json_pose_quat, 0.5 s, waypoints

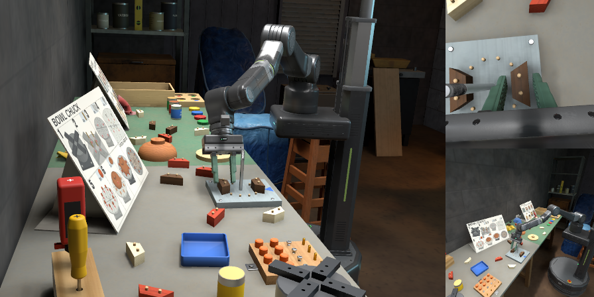R 398 766 53, -9 49 -87, 98 18 0, 37. Base. Camera 461 2081 527, -4 -96 -28, -100 3 5
{"arm": {"position": [0.398, 0.766, 0.053], "rotation": [0.197, -0.620, -0.741, -0.165], "gripper": 0.037}, "base": [0.000, 0.000, 0.000]}

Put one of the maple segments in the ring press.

{"arm": {"position": [0.429, 0.680, 0.105], "rotation": [0.208, -0.567, -0.783, -0.151]}}
